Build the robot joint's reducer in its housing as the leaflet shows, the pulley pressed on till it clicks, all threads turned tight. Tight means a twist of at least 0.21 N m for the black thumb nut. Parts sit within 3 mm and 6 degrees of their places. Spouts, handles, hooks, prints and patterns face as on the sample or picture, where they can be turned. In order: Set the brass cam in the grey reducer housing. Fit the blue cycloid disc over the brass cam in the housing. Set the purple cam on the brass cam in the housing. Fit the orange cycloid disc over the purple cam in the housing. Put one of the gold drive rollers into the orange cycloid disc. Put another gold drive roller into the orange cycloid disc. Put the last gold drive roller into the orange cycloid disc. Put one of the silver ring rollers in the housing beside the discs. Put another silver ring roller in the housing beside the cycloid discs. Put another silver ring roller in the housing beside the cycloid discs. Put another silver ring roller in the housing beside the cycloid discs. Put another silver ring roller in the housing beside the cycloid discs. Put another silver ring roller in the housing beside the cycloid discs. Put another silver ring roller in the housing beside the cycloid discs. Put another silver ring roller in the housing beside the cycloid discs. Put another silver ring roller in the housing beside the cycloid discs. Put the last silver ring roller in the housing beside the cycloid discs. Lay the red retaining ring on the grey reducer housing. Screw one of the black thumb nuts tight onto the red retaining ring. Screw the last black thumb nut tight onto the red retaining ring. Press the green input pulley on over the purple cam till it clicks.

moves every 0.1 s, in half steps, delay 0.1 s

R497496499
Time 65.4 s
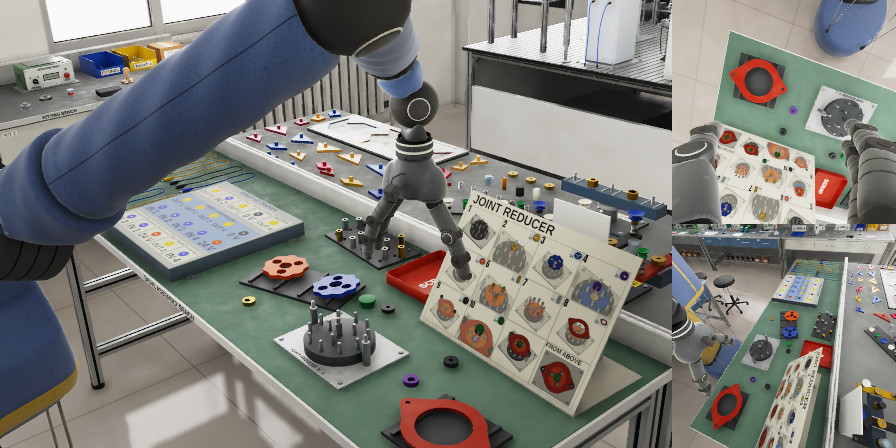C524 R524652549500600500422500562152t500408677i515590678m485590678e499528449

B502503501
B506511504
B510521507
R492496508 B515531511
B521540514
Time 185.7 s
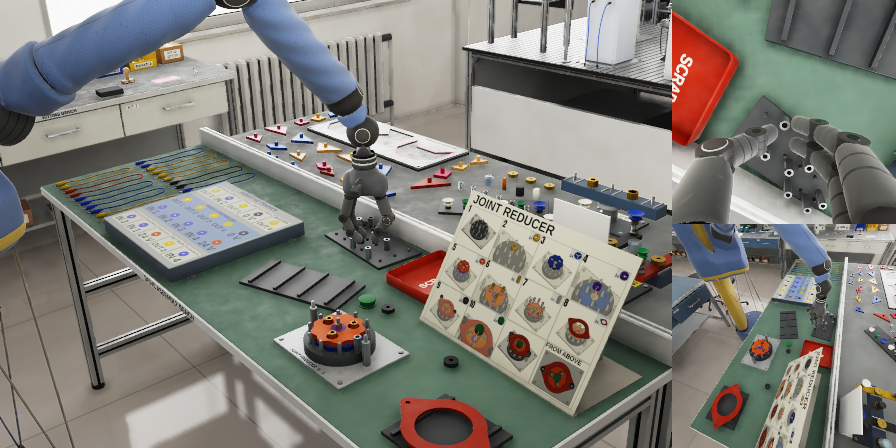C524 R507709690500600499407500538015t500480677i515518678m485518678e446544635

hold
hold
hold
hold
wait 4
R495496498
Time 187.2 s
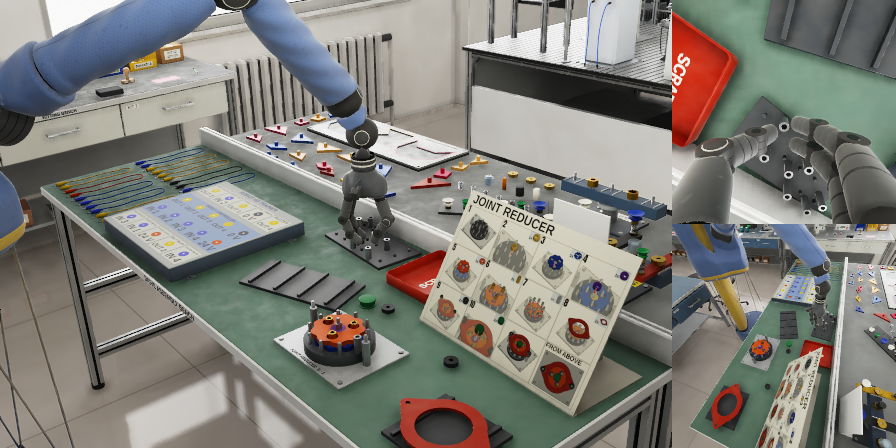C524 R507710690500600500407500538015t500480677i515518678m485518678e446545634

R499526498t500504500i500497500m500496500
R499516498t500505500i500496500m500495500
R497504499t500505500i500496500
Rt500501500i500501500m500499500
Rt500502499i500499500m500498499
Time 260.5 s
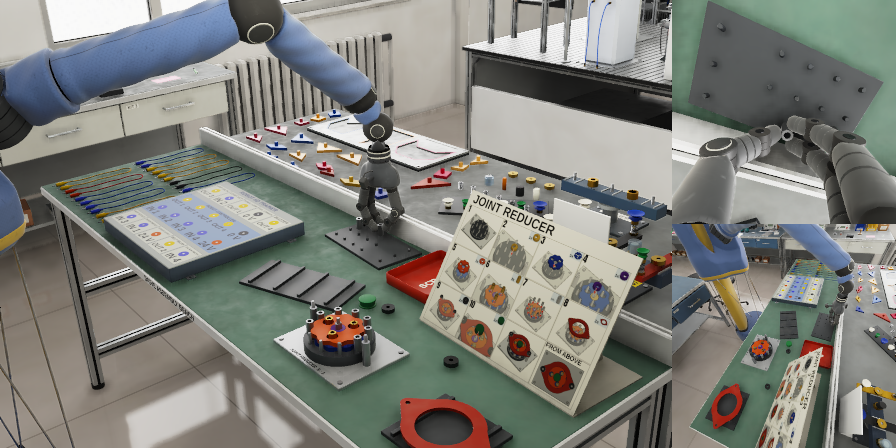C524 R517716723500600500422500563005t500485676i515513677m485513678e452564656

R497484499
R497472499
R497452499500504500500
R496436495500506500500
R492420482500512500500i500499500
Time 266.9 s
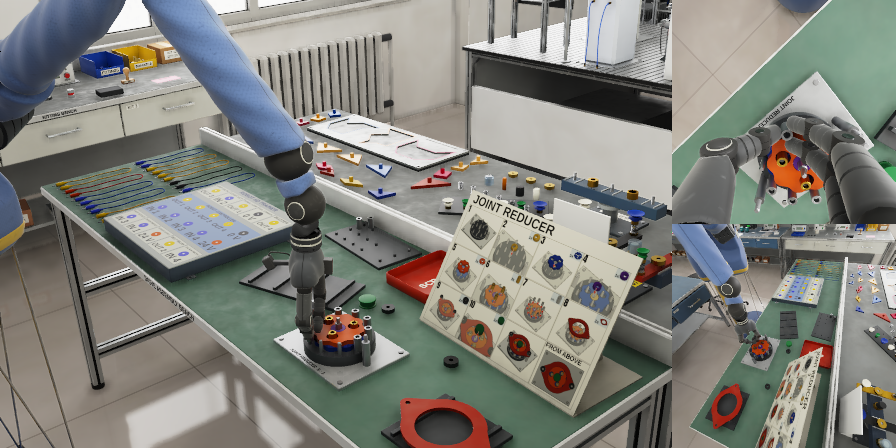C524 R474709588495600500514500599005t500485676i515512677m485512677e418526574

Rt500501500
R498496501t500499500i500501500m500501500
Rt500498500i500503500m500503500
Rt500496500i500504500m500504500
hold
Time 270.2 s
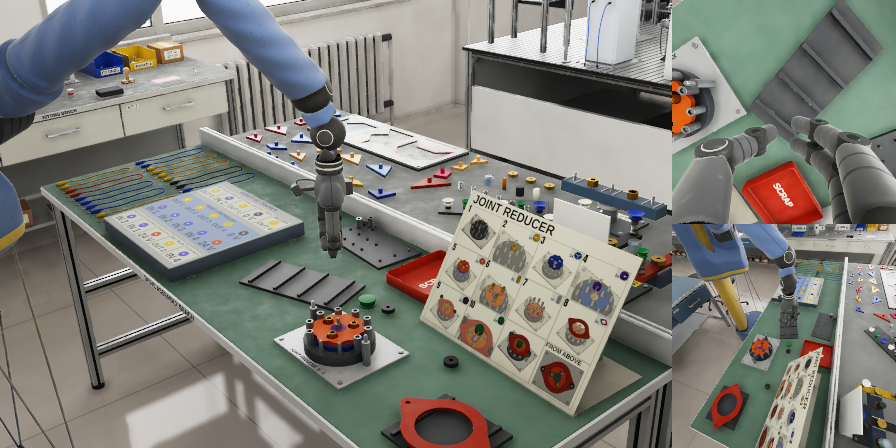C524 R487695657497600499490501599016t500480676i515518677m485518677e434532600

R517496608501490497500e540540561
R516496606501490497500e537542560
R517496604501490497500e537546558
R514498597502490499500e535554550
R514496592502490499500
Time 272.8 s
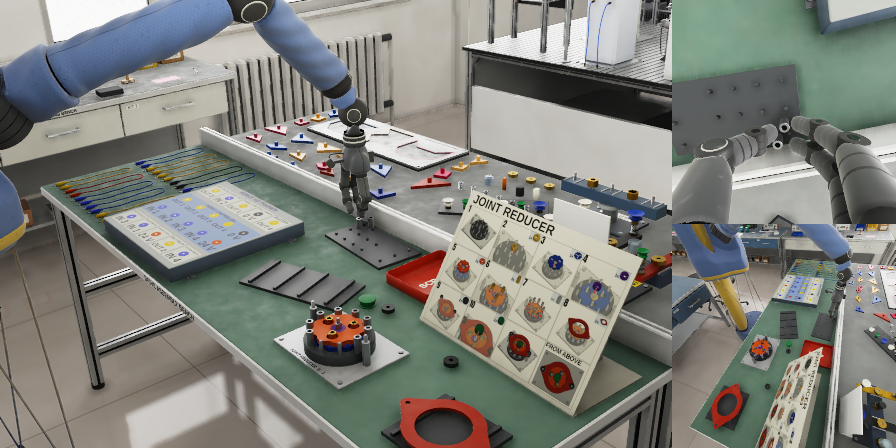C524 R502709735500600499465501594016t500480676i515518678m485518677e448555661

R497496499
hold
hold
hold
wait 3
R500508496
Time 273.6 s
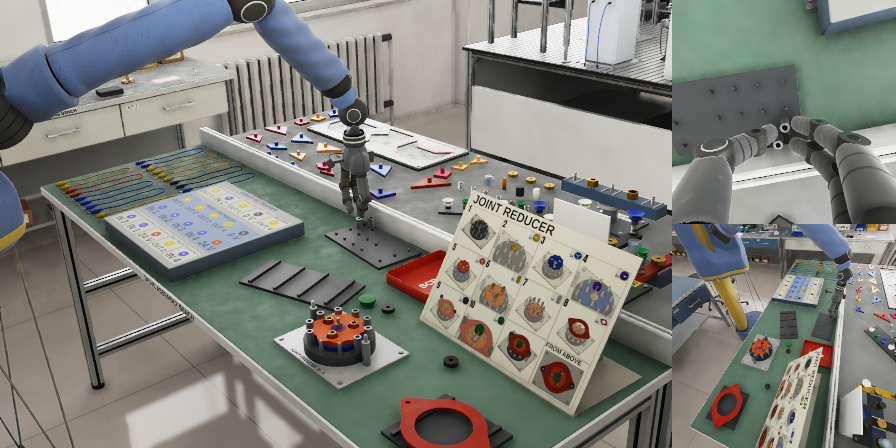C524 R502709735500600499465500594016t500480676i515518678m485518677e448555661

R503520492
R502528495
R499526498t500504500i500497500m500497500
R497516499
R497504497t500505500i500496500m500496500
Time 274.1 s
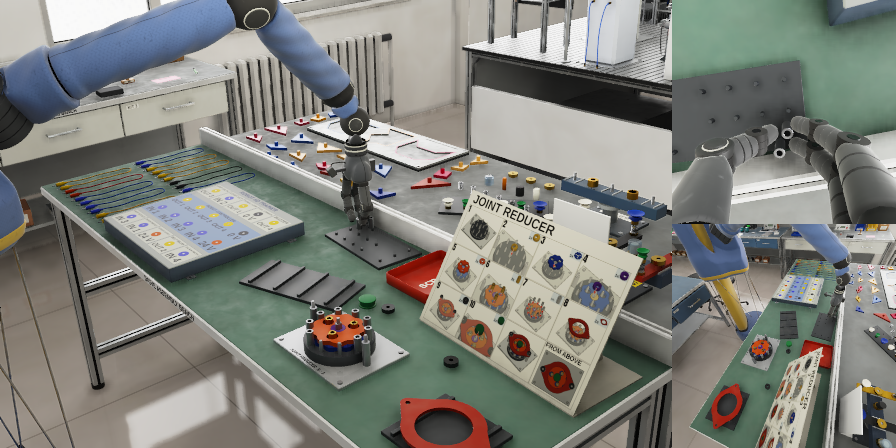C524 R503716734500600499465501594011t500483676i515517678m485517678e449559663

Ri500496500m500496500
Rt500501500i500499500m500500501
Rt500503499i500499500m500499500
Ri500499500
Rm500498499
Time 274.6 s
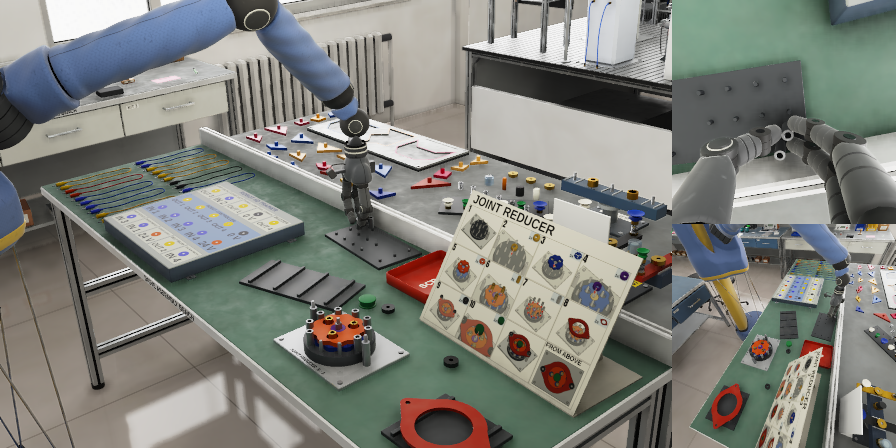C524 R503716734500600499465500594005t500486676i515514678m485515678e449559663

hold
hold
hold
R497486499
R497472499
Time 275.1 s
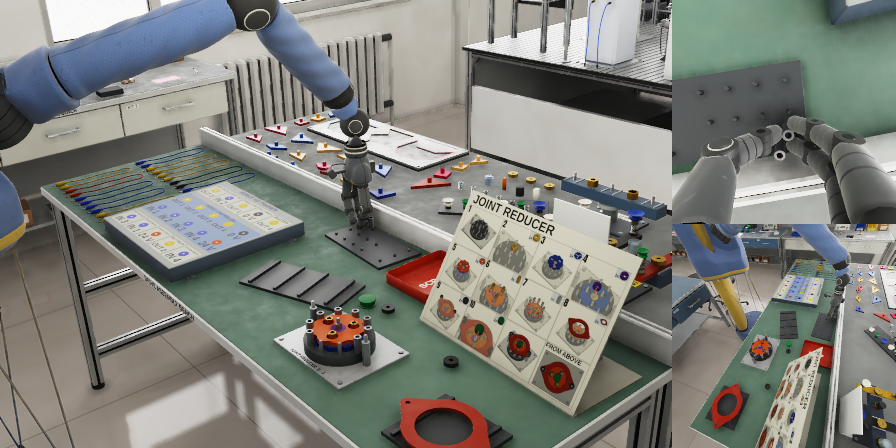C524 R503715734500600499465500594005t500487676i515514678m485514678e449559663

R497452497500502500500
R496436495500506500500
R494422481500512500500
R492418462500518500500
R490440439500518500500
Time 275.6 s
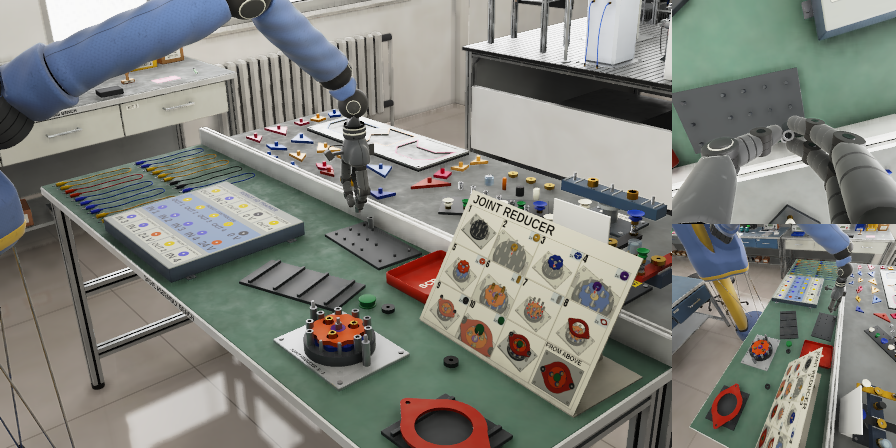C524 R502698730500600500473500596005t500487676i515514678m485514678e448550652

R486466423500518500500e509504415
R485484412500518500500e503500422
R484492409498516501500e489474446
R482494405498516501500i500498500e478452470
R479494398500520500500i500498499e470438476
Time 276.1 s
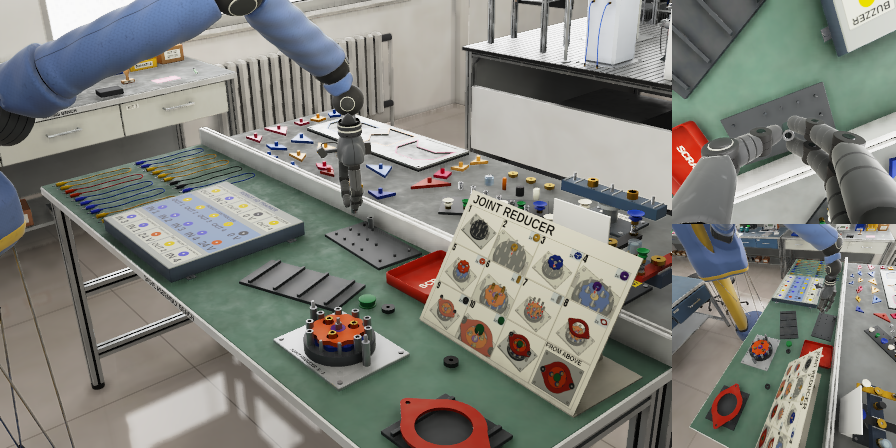C524 R499694707500600501489499599005t500487676i515514678m485514678e445542631

R481494393500520500500e472446471
R482494390500520500500e480470450
R484498389501520502500e484486435
R482498390501520502500e485492430
R480496391498520501500e482488438
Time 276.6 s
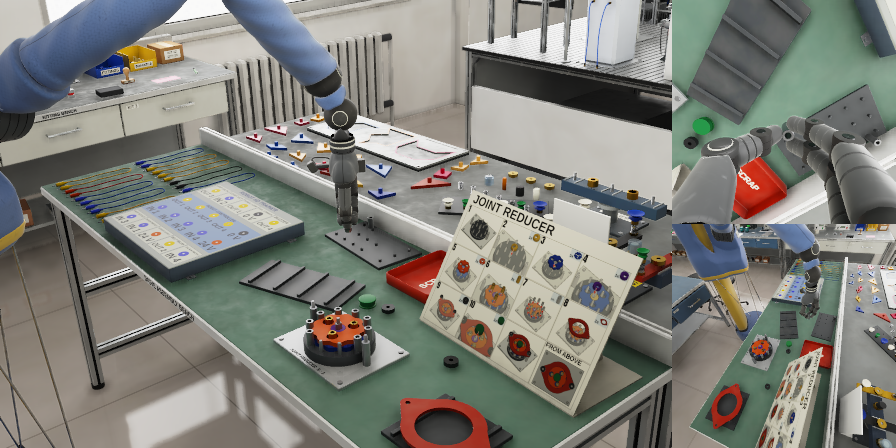C524 R495694680500600502506498600004t500487676i515513677m485514678e438532619

R479496393498520501500e479486443
R480496395500518500500e478488446
R480496391500520500500e477486447
R480496391500520500500e476486451
R483496392500520500500e476488456
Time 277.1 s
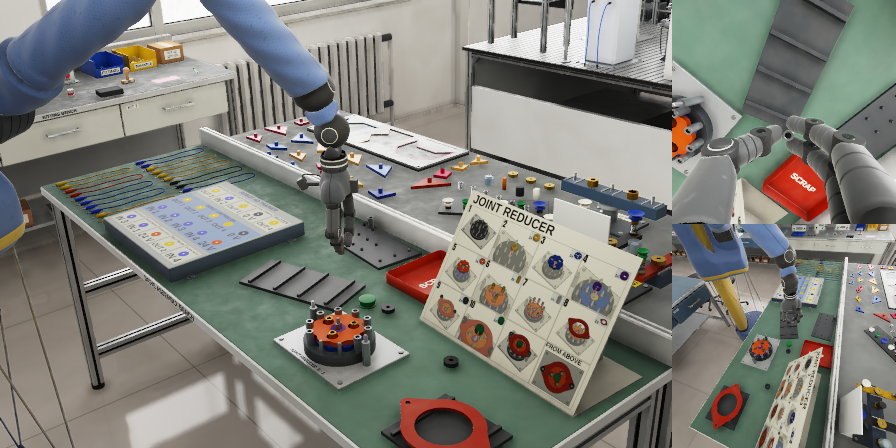C524 R490694651500600502525498597004t500487676i515513677m485514678e430526601

R481496393498520501500
R480496391498520501500
R481496393500518500500
R482496390499520498500e477492462
R481496393499520498500e478494466
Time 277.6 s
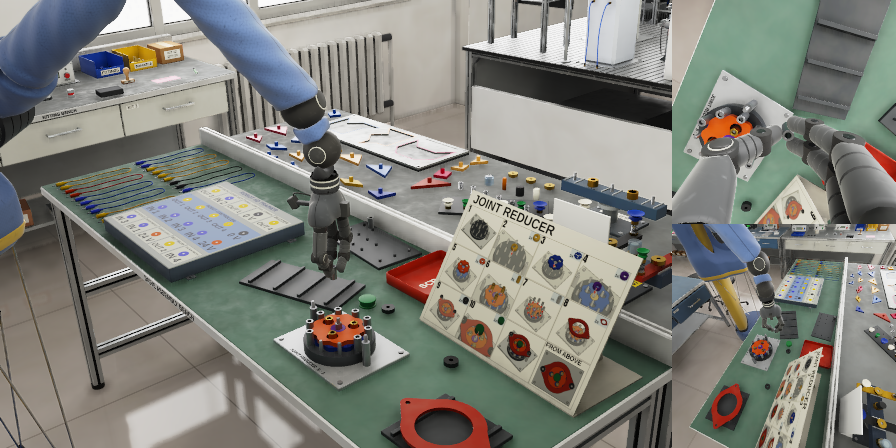C524 R485694619501600502544497590004t500487676i515513677m485514678e419519586

R481496393500520500500e478496466
R480496391500520500500
R481498393500518500500
R482504399500518500500
R483516411498516501500
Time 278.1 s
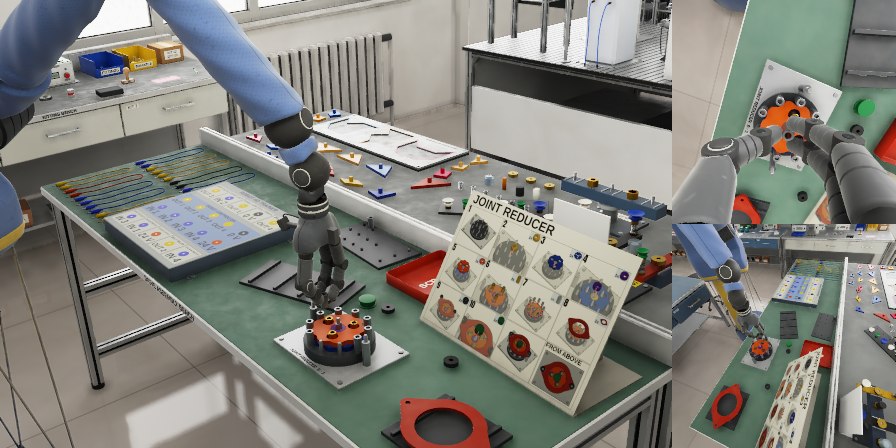C524 R480695590502600503560497580004t500487676i515513677m485514678e411517575

R486528434498512501500
R494534466
R496532486
hold
hold
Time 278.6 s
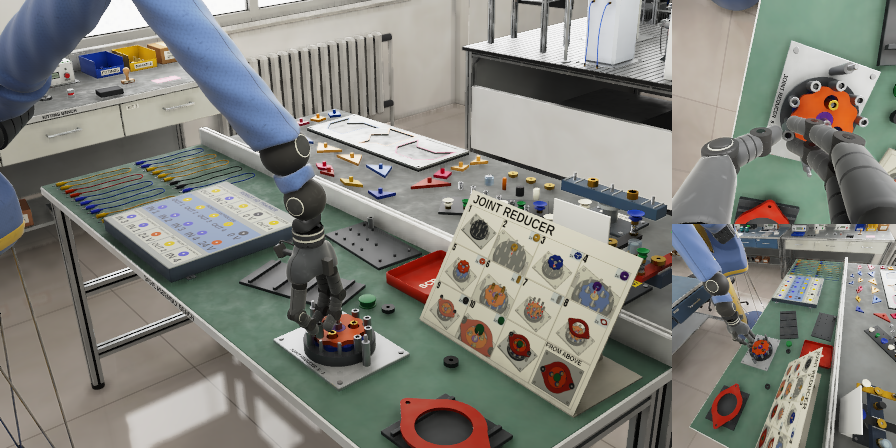C524 R478703580501600503564497577004t500487676i515513677m485514678e413522572

R496496502499500498500m500499500
R498498501
hold
hold
hold
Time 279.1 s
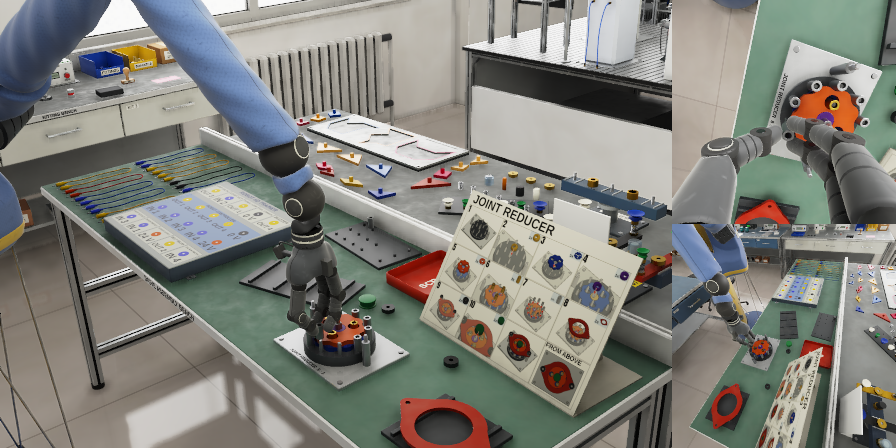C524 R479703580502600502564497577004t500487676i515513677m485514678e413522571

R500496504
hold
hold
R498498501
hold
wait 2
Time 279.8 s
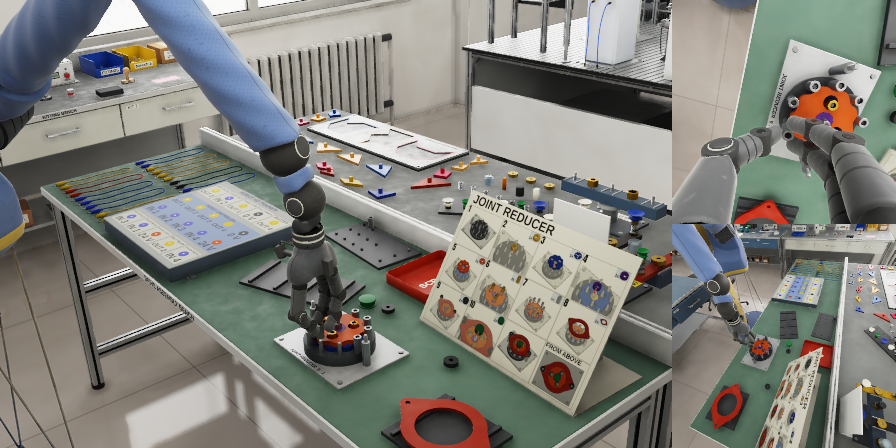C524 R479703580502600502564497577004t500487676i515513677m485514678e413522572

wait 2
R497500503496500500500
R497502503489500500500
R497506503491500500500
R498508501
R497506499
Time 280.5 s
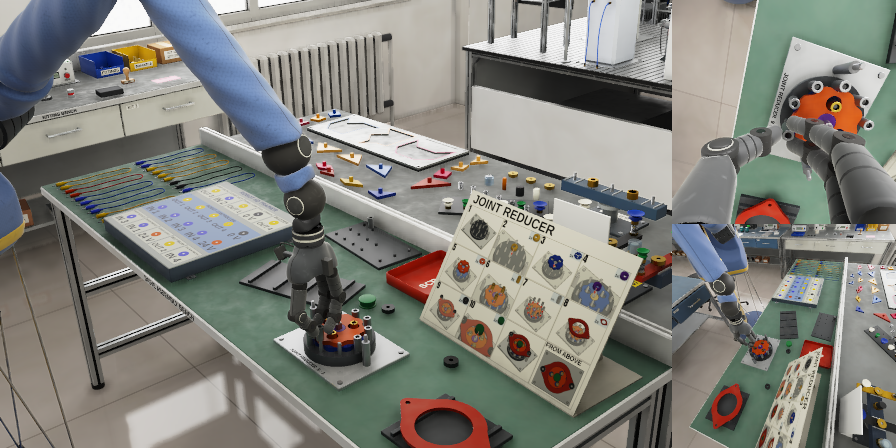C524 R479704581502600497564501577004t500487676i515513677m485514678e416523574

R497504497
R497502499
R498504501
R499512503e521520508
R499516503i500500501
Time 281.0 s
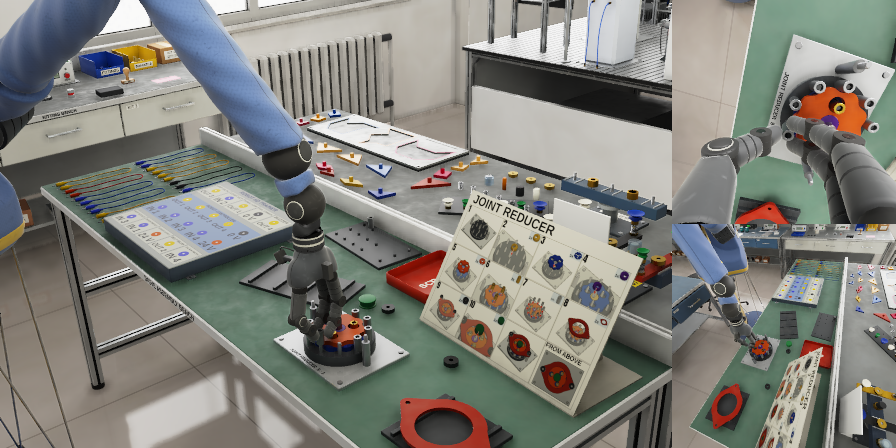C524 R479707581502600497564501577004t500487676i515513677m485514678e417525575

R498510501
Ri500499500
Rt500502499
R498498501
R498498501t500502500
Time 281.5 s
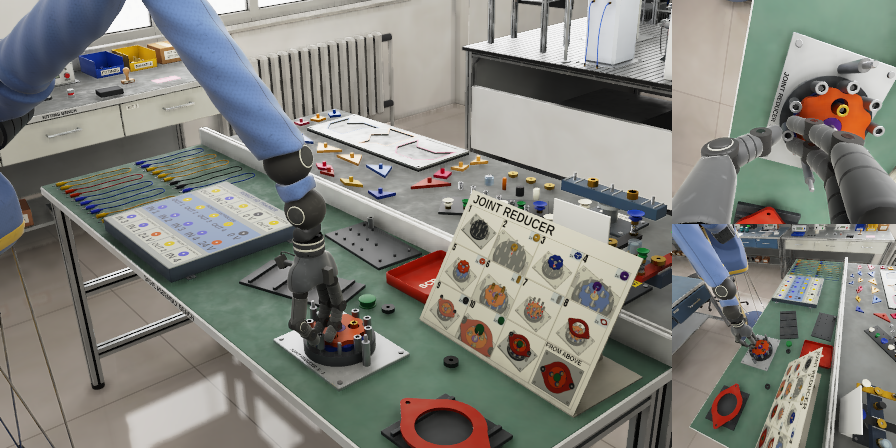C524 R479709581502600497564501577004t500487676i515513678m485514678e418526575

Rt500501500i500501500
R498496501t500499500m500501500
Rt500498500i500503500m500503500
Rt500496500i500504500m500504500
Rt500496500i500504500m500504500
Ri500503500m500502500
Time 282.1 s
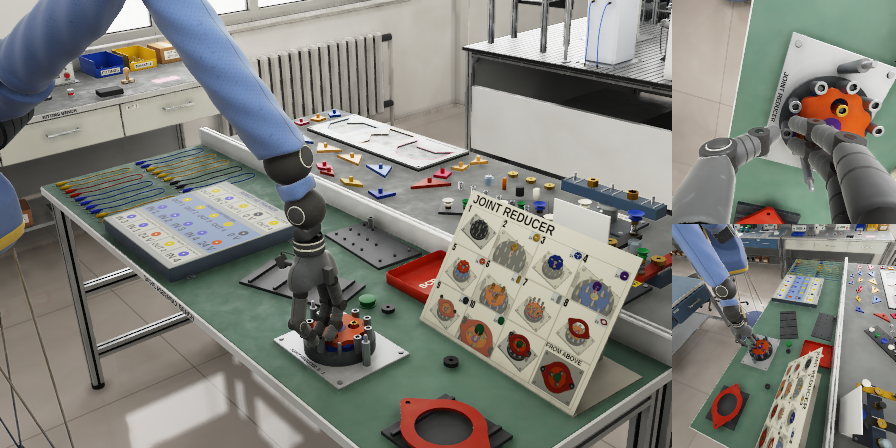C524 R479709581502600497564501577012t500483676i515516678m485517678e418526575

Rt500498500
hold
Rt500499500
hold
Rt500499500
hold
hold
hold
R497496499
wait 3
R498476501
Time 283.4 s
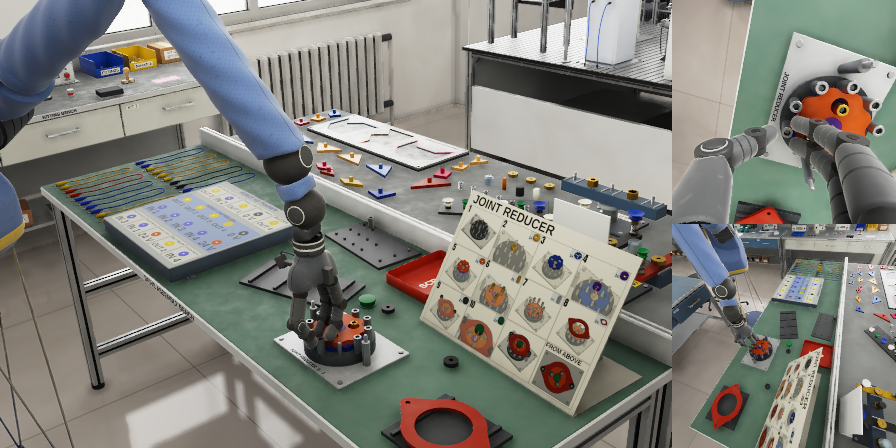C524 R478708581502600497564501577015t500480676i515518678m485518678e418526575

R497456503500498500500
R500442515500492500500
R504440533500484500500
R510456563500476500500
R519478592501470502500
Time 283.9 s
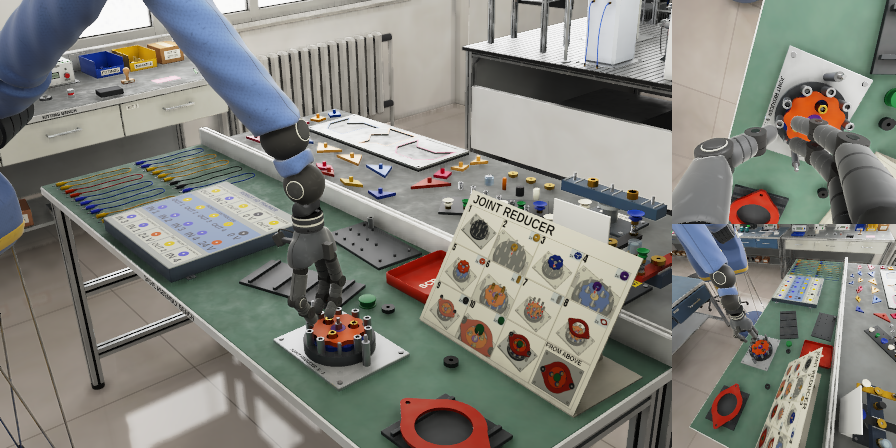C524 R480695588503600497555501584016t500480676i515518678m485518678e413517579

R522494604501470502500
R522498610500470500500e538518547
R520498609500468500500e539518548
R519496607500468500500e539522544
R519496607503470501500e538524542
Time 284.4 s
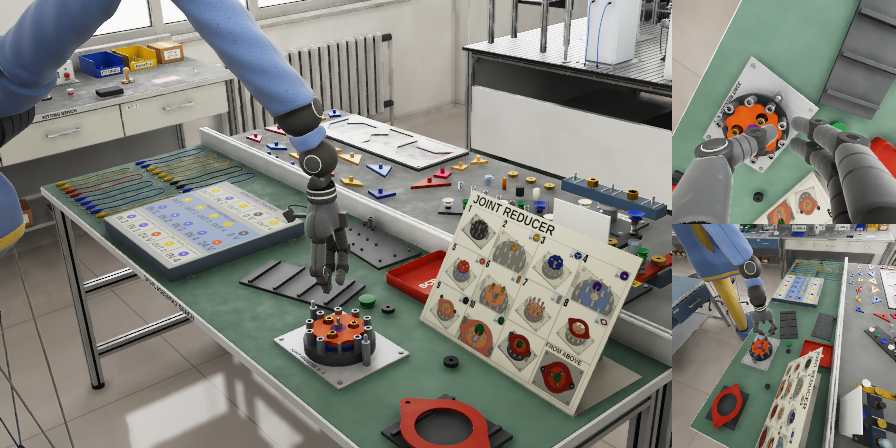C524 R486695617502600498528502596016t500480676i515518678m485518678e421519591

R519498607503470501500
R519498607500468500500
R519498607500468500500
R520496605502470499500e537530549
R518496606503470501500e537530554
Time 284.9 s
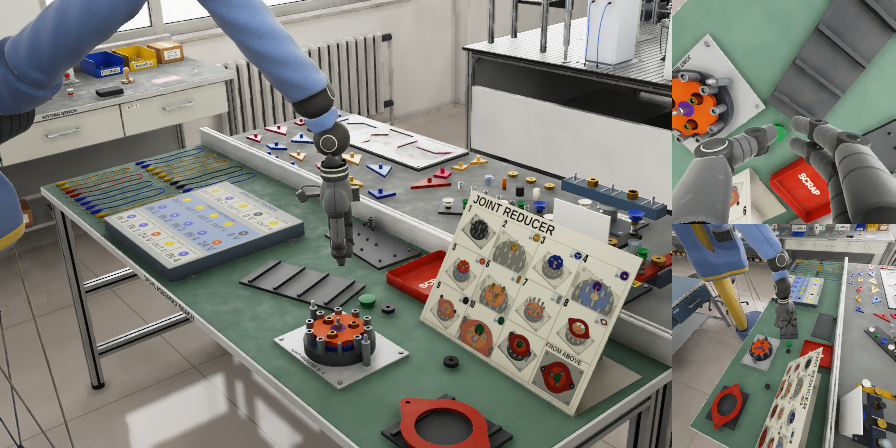C524 R491695644502600498502502600016t500480676i515518678m485518678e428523601

R521496607502470499500e537532558
R520496609502470499500e534534562
R518496606500470500500e533534564
R520496605500468500500e530532568
R520496605503468501500e527530576
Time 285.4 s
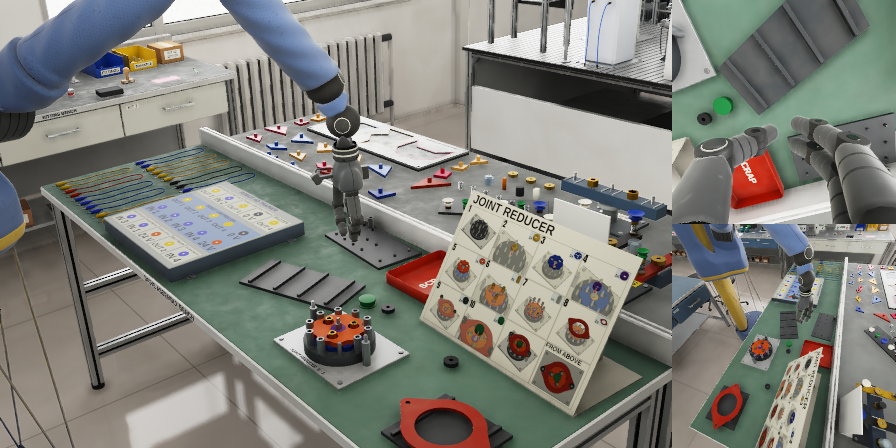C524 R498695677501600499470502595016t500480676i515518678m485518678e437530622

R519496607503470501500e523528582
R519496607502470499500e520528585
R519496607502468499500e516528591
R518496606502468499500e511528594
R520494605502470499500e508528597
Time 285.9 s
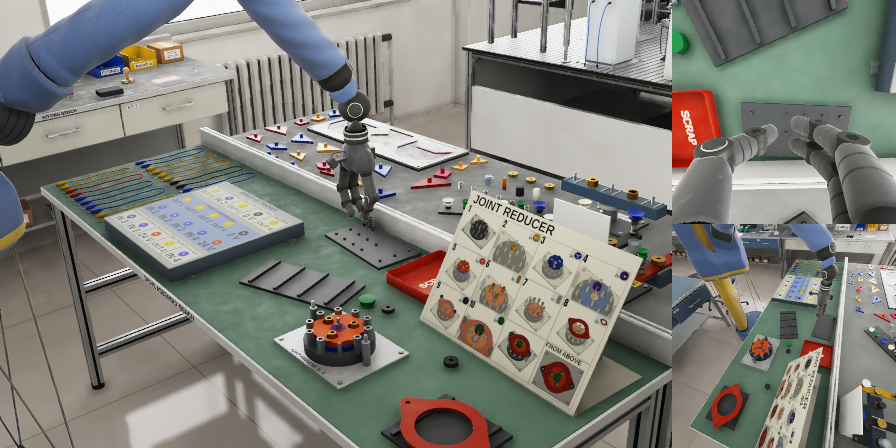C524 R504695706500600499443501582016t500480676i515518678m485518678e440534647

R520496605502470499500e504530599
R519498603502470499500
R514508592500474500500
R512516578502478499500
R509526551502486499500
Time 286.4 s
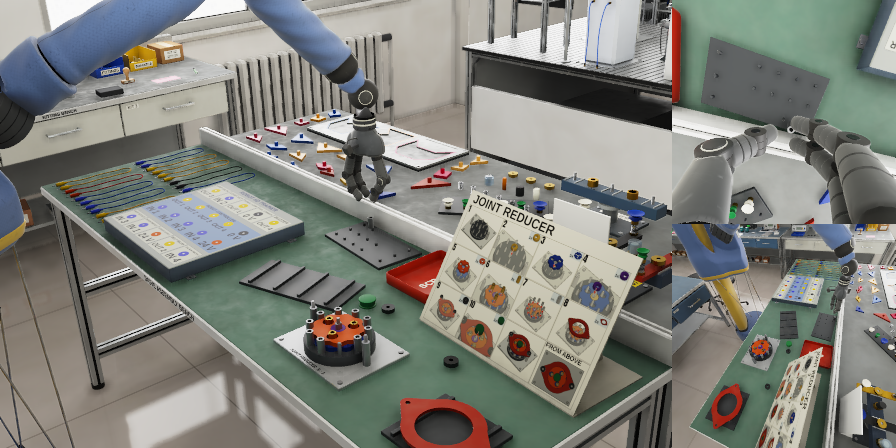C524 R509697731500600499425501566016t500480676i515518678m485518678e440539668

R503530523
R499518503
hold
R497494497
hold
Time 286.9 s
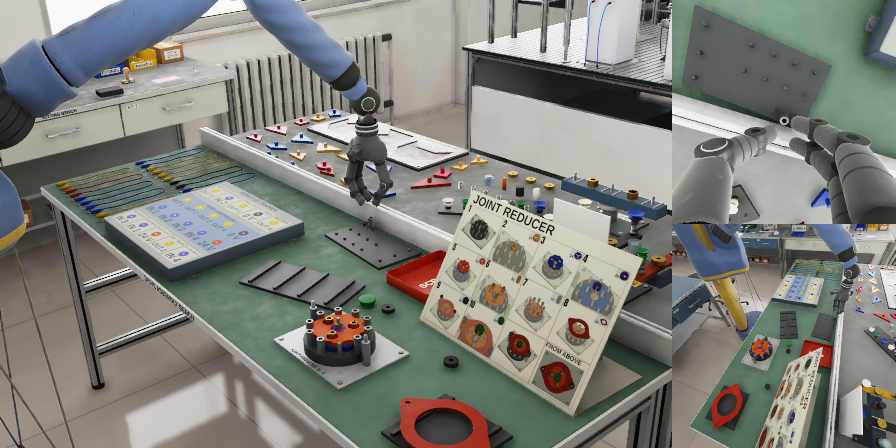C524 R510702736500600499423500563016t500480676i515518678m485518678e441545675

hold
hold
hold
R497496497
hold
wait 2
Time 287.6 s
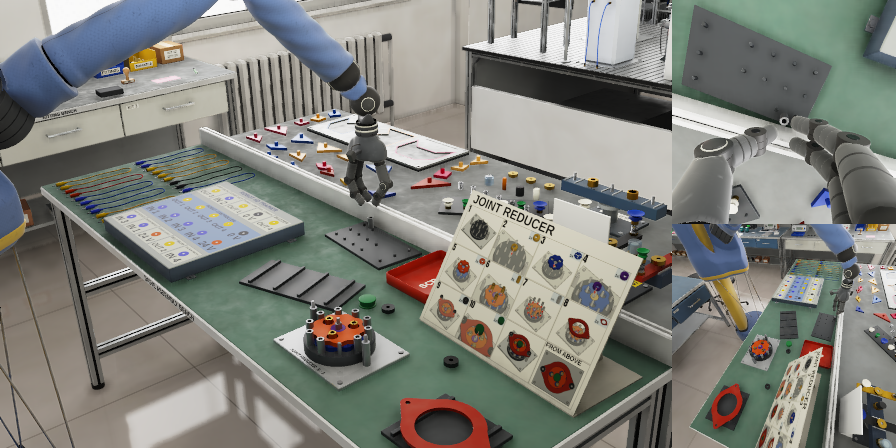C524 R510703736500600499423500563016t500480676i515518678m485518678e441545675

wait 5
R497494499
hold
hold
hold
R498510496
R501526493
R501538493
